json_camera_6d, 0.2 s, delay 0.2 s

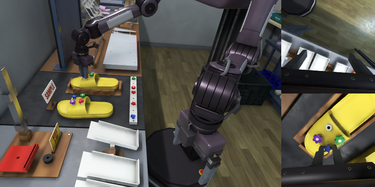R -302 -100 1046, -9 80 59, 80 41 -43, 22. L 124 164 495, -8 80 59, 37 57 -73, 110. Base. Camera 650, 8 -81 -59
{"right": {"position": [-0.302, -0.100, 1.046], "rotation": [0.589, -0.435, 0.682, 0.804, 0.407, -0.435], "gripper": 0.022}, "left": {"position": [0.124, 0.164, 0.495], "rotation": [0.927, -0.157, 0.342, 0.367, 0.574, -0.732], "gripper": 0.110}, "base": [0.000, 0.000, 0.000]}

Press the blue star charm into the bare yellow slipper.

{"right": {"position": [-0.300, -0.098, 1.047], "rotation": [0.589, -0.435, 0.681, 0.804, 0.400, -0.440], "gripper": 0.032}, "left": {"position": [0.121, 0.164, 0.495], "rotation": [0.927, -0.159, 0.340, 0.367, 0.573, -0.732], "gripper": 0.110}, "base": [0.000, 0.000, 0.001]}
